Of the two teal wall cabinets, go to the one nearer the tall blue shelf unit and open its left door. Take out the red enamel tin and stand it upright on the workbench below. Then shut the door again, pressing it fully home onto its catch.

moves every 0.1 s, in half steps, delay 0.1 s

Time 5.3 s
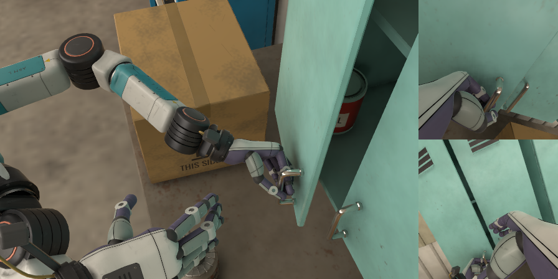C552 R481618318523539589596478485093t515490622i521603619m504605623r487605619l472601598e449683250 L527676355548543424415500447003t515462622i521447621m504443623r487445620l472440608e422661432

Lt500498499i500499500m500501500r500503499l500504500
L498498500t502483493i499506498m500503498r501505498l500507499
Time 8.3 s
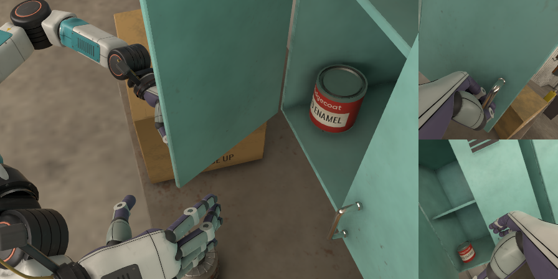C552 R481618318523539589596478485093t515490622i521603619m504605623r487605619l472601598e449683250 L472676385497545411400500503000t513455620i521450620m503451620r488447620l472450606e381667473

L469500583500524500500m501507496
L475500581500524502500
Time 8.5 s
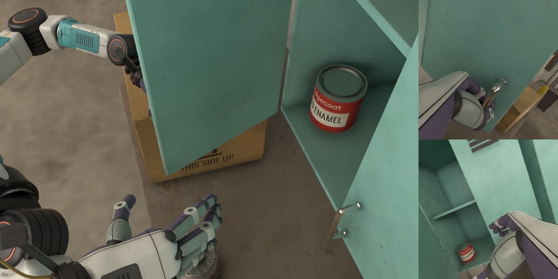C552 R481618318523539589596478485093t515490622i521603619m504605623r487605619l472601598e449683250 L467676393491545411401501511000t513455620i521450620m504451621r488447620l472450606e376674475

L483500574500522502500e492516500
L490500561500518500500t508465477e498506500
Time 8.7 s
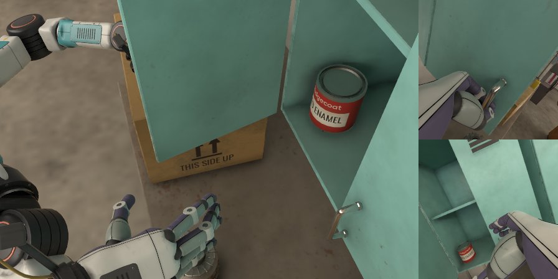C552 R481618318523539589596478485093t515490622i521603619m504605623r487605619l472601598e449683250 L463676401483545412402500520000t513455620i521450620m504451621r488447620l472450606e374678475

L494500548500516500500r501508497
L500500531500512502500
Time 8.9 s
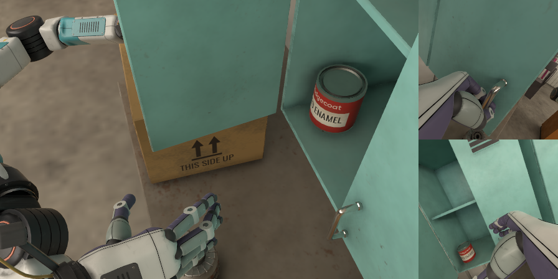C552 R481618318523539589596478485093t515490622i521603619m504605623r487605619l472601598e449683250 L461676408477545414403501526000t513455620i521450620m504451620r488447620l472450606e373679475

L503500517
L504500509
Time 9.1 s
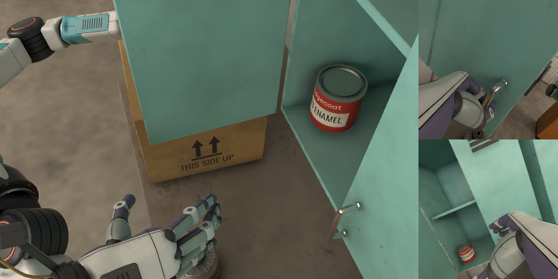C552 R481618318523539589596478485093t515490622i521603619m504605623r487605619l472601598e449683250 L460676411473544415405501531000t513455620i521450620m504451620r488447620l472450606e374679475

L505500505502502500500
hold
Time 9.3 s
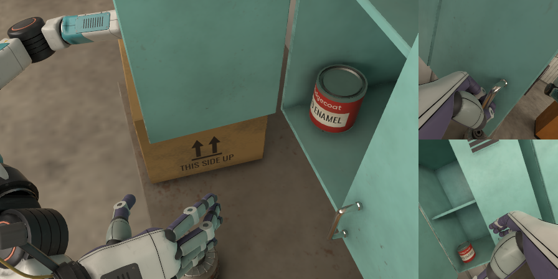C552 R481618318523539589596478485093t515490622i521603619m504605623r487605619l472601598e449683250 L460676412472544415405501531000t513455620i521450620m504451620r488447620l472450606e374679475

hold
L506500501500500502500
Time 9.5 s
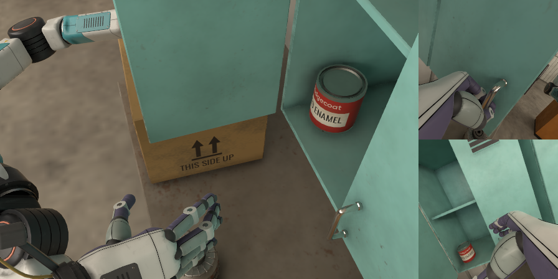C552 R481618318523539589596478485093t515490622i521603619m504605623r487605619l472601598e449683250 L460676412472545415405501532000t513455620i521450620m504451620r488447620l472450606e374679474

Rt500496499i500505498m500502499
Rt499487497i500514493m500510495r500506497l500502499
Rt499479490i500522485m500515490r500512494l499509494
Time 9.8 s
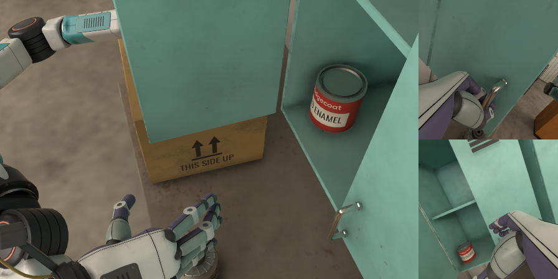C552 R481618318523539589596478485093t515490622i521604619m504605623r487605619l472601598e449683250 L460676412472544415405501532000t513455620i521450620m504451620r488447620l472450606e374679474

Rt499478486i500521484m500522485r500522485l498516486
Rt501482485i500514487m500514488r500520485l498517484
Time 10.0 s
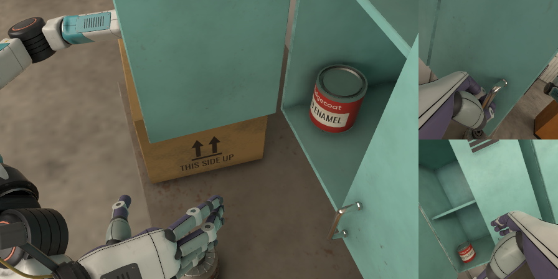C552 R481618318523539589596478485093t514481620i521616613m504613619r487610617l471604597e449683250 L460676412472544415405501532000t513455620i521450620m504451620r488447620l472450606e374679474

Rt501491491i500507492m500509492r500513489l497515484
Rt501497496m500506494r500504495 Lt508466477i499518491m501506497
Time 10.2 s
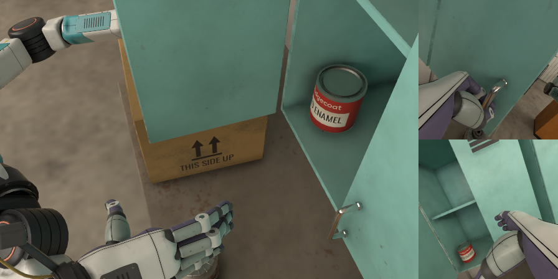C552 R481618318523539589596478485093t514466610i521628603m504626609r487625607l470616587e449683250 L460676412472544415405501532000t513455620i521450620m504451620r488447620l472450606e374679474

Rr500504496l499504494 Lt508467477
R504502501t500501499i500497503m500498502r500495503l501498503
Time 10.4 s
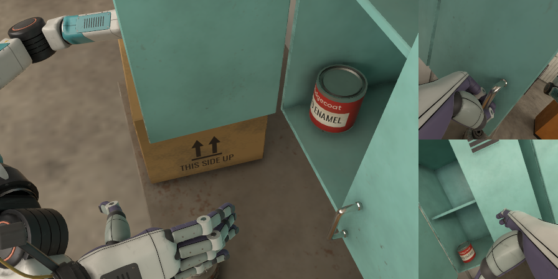C552 R481618318523539589596478485093t515463607i521630600m504629606r487630603l468623579e449683250 L460676412472544415405501532000t513455620i521450620m504451620r488447620l472450606e374679474

R511504508500500502500t500505501i500494505m500495505r500494505l502496505 Li499519490
R518508520497502504500t500508505r500494505
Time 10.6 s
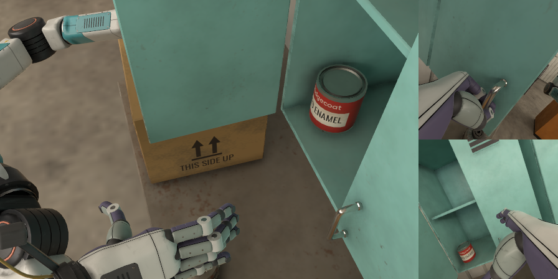C552 R481618318523539589596478485093t515463606i521630600m504631604r487630602l468623577e449683250 L460676412472544415405501532000t513455620i521450620m504451621r488447620l472450606e374679474

R531518537496502507500t500505504i500494505m500494505r500496504l501496504
R545526552496502511500t500505504i500495504m500495504r500497502l501498502 Lt509466477m501507496
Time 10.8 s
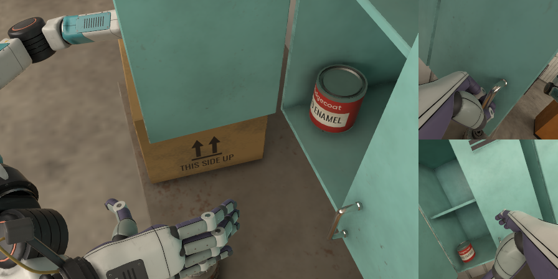C552 R483619320523540589597479484093t515467607i521626604m504627608r487625606l470620582e449683250 L460676412472544415405501532000t513455620i521450620m504451621r488447620l472450606e374679474

R558532567493504513500t500503503i500498502m500498501r500498502
R564536576493504513500t500507504i500498501m500498501l501498503e534468511
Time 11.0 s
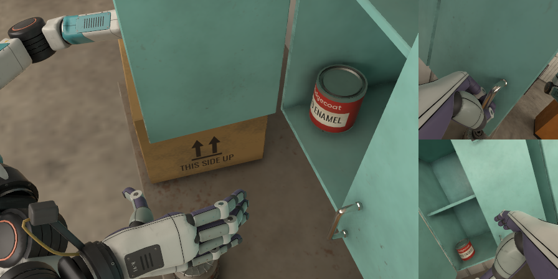C552 R487622325522543588597483484093t515469610i521622606m504623611r487623608l470618584e450681250 L460676412472544415405501532000t513455620i521450620m504451621r488447620l472450606e374679474

R566540579495504513500t500499499i500499501l499503497
R566542577496504511500t500500501l500501500
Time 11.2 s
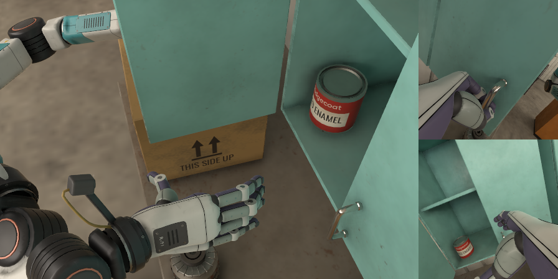C552 R494626333521546586598487483093t515472612i521622607m504623611r487622609l470618584e454677251 L460676412472544415405501532000t513455620i521450620m503452620r488447620l472450606e374679474

R566542575496504509500t500507504i500497502m500498501l500499501
R566542575498504508500t501519510i500492504m500495502
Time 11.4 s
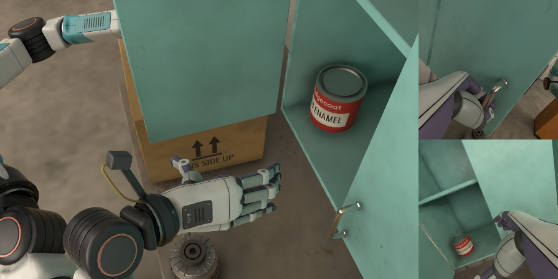C552 R501631342520549585598492482093t515472612i521621608m504622612r487622609l470619583e457673253 L460676412472544415405501532000t513455620i521450620m503452620r488447620l472450606e374679474

R569544573500504508500t500499500i500500501m500501500
R572546570i500502499m500502499
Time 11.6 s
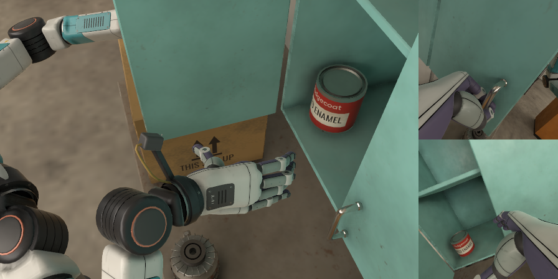C552 R508636350519550584598495481093t515479616i521618609m504620613r487622609l470617585e462670255 L460676412472544415405501532000t514455620i521450620m503452620r488447620l472450606e374679474

R574546566504502503500t500489495m500503499 Lr501508496
R575548564505502503500
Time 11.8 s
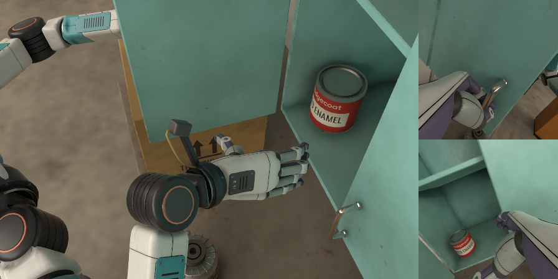C552 R516641358518551584598497480093t515477616i521618610m504621613r487622609l470617586e466667258 L460676412472544415405501532000t514455620i521450620m503452620r488447620l472450606e374679474

R577550561508502502500
R578550559510500500500
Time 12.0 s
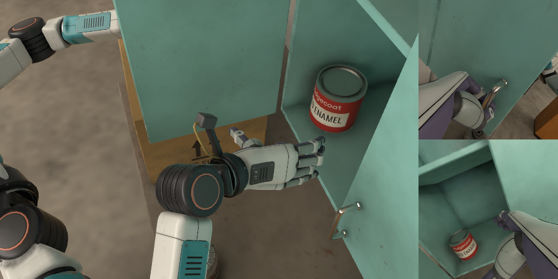C552 R523646365518549585598499480093t515473614i521620608m504622612r487622609l470617586e470665261 L460676412472544415405501532000t513455620i521450620m503452620r487448620l472450606e374679474

R578552557512500500500 Lr501507497
R581552555515500499500
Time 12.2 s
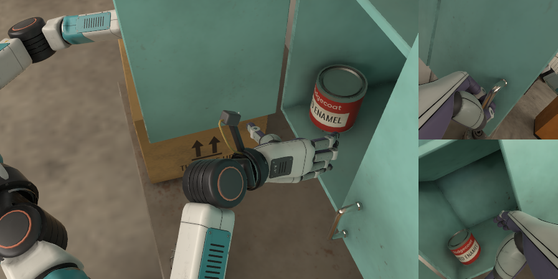C552 R532652372517546587598500480093t514473614i521620608m504622612r487622609l470617586e474664265 L460676412472544415405501532000t513455620i521450620m503452620r487447620l472450606e374679474

R581552553515500497500
R579550553515500497500
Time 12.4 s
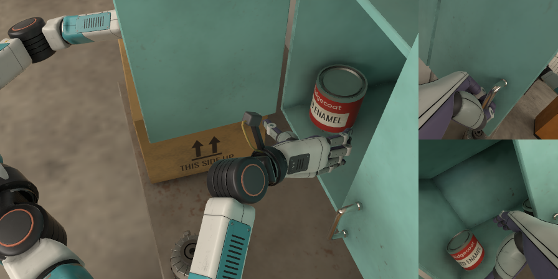C552 R540657379517542589598501481093t514473614i521620608m504622612r487622609l470617586e478664268 L460676412472544415405501532000t513455620i521450620m503452620r487447620l472450606e374679474

R571546551515500497500
R560538545513500497500
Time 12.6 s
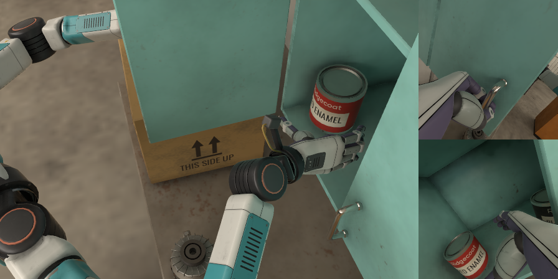C552 R548663385517537591598500482093t514473614i521620608m504622612r487622609l470617586e482664273 L460676412472544415405501532000t513455620i521450620m503452620r487447620l472450606e374679474

R545526532509500498500
R529514518506500499500
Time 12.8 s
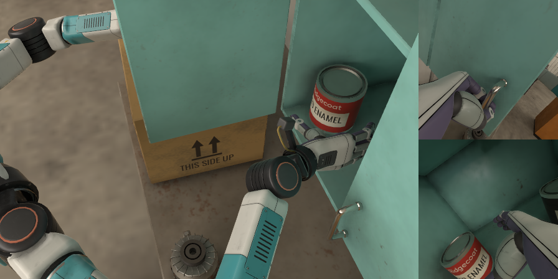C552 R555667390517533593598500482093t514473614i521620608m504622612r487622609l470617586e486665278 L460676412472544415405501532000t513455620i521450620m503452620r487447620l472450606e374679474

R515506507504500499500
R506502501
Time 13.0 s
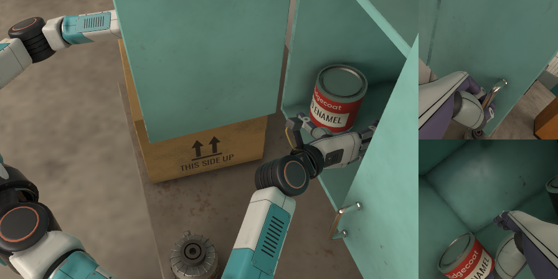C552 R558669392516530594598500483093t514473614i521620608m504622612r487622609l470617586e488665280 L460676412472544415405501532000t513455620i521450620m503452620r487447620l472450606e374679474

hold
hold
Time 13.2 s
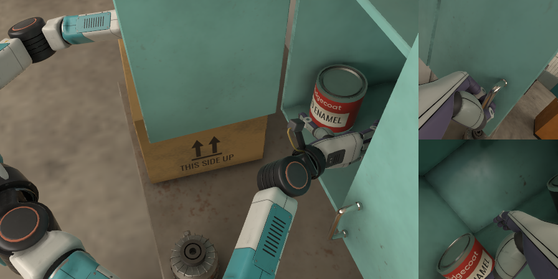C552 R558669393516529594599500483093t514473614i521620608m504622612r487622609l470617586e488666281 L460676412472544415405501532000t513455620i521450620m503452620r487447620l472450606e374679474

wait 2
R504498499
hold
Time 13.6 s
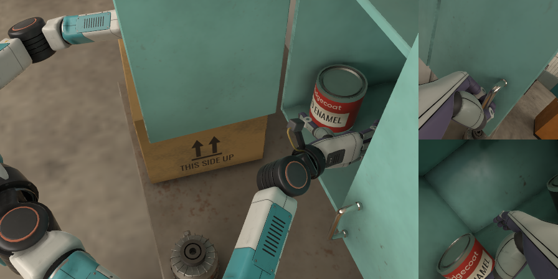C552 R558669393517529594598500483093t514473614i521620608m504622612r487622609l470617586e488666281 L460676412472544415405501532000t513455620i521450620m503452620r487447620l472450606e374679474

Lt509466478
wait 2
R503502505t501504502i500497503m500496503r500495503l501499501
